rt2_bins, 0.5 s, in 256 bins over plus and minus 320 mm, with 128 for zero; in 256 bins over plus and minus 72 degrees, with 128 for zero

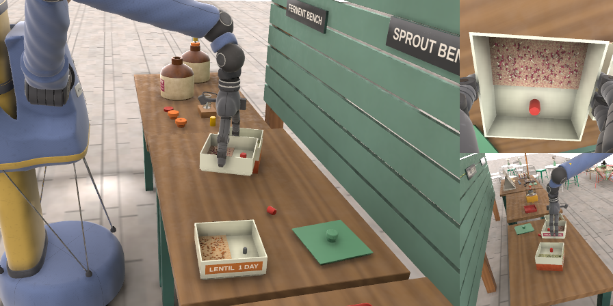R 596 -631 143, 0 0 -100, 39 92 0, 146, tips 0 -85 177, 15 84 178, -15 84 178. Base. Camera 291 -1808 706, 23 87 -43, 97 -24 4

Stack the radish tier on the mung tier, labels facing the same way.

0 146 162 138 128 128 210 35 128 128 128 128 128 128 128 128 128 128 128 128
